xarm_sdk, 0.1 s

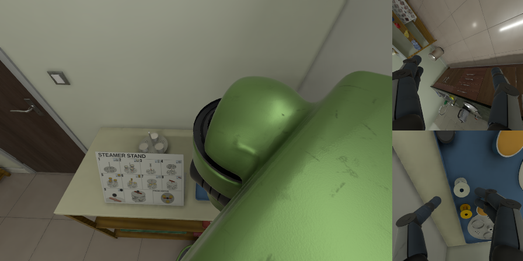R -76 -669 96, 0 0 -100, 93 36 0, 63, tips 0 -40 145, 12 39 147, -12 40 147. L 531 582 230, 50 31 -81, -87 19 -46, 126, tips 0 75 145, 12 -74 147, -12 -74 147. Base. Head -60 49. Camera 71 -68 932, 33 -57 -75, -87 -50 0
right.set_servo_cartesian([-76.0, -669.4, 95.9, 179.8, 0.1, 111.0])
right.set_gripper_position(423)
right.move_thumb(0.0, -40.4, 145.2)
right.move_index(11.5, 39.4, 146.6)
right.move_middle(-11.5, 39.5, 146.8)
left.set_servo_cartesian([530.6, 582.3, 229.7, -150.6, 21.1, -90.9])
left.set_gripper_position(850)
left.move_thumb(0.0, 75.2, 145.4)
left.move_index(11.5, -74.1, 146.5)
left.move_middle(-11.5, -74.1, 146.5)
base.move(0.0, 0.0, 0.0)
head.move(-60.0, 48.9)

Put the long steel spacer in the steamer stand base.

right.set_servo_cartesian([-77.7, -669.5, 94.7, 180.0, 0.2, 111.0])
right.set_gripper_position(427)
right.move_index(11.5, 38.9, 146.7)
right.move_middle(-11.5, 39.0, 146.8)
left.set_servo_cartesian([530.7, 582.3, 229.6, -150.6, 21.1, -90.9])
